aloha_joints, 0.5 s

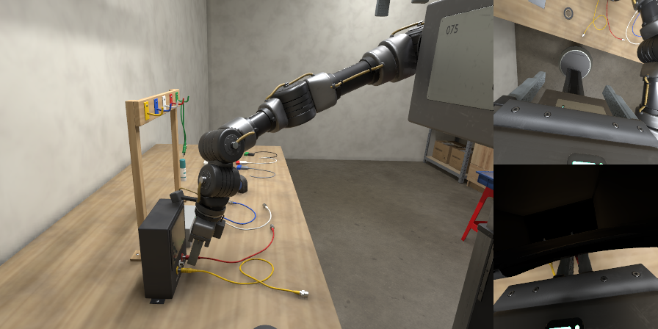R joints 67 -2 -92 39 -57 -25 127, 663 -59 39, 31 -1 -95, -5 -100 -1, 9. L joints 156 14 -101 120 -55 57 -152, 309 66 578, 0 0 -100, 0 -100 0, 110. Torso joints 851. Base. Camera 559 594 479, -3 -95 -30, -100 3 1
[2.721, 0.252, -1.760, 2.091, -0.958, 0.998, -2.650, 1.00, 1.171, -0.043, -1.602, 0.677, -0.987, -0.433, 2.222, 0.09, 0.851, 0.000, 0.000, 0.000]

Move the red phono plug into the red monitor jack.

[2.720, 0.251, -1.761, 2.090, -0.958, 0.997, -2.651, 1.00, 1.184, -0.006, -1.581, 0.784, -1.034, -0.475, 2.275, 0.22, 0.851, 0.000, 0.000, 0.000]
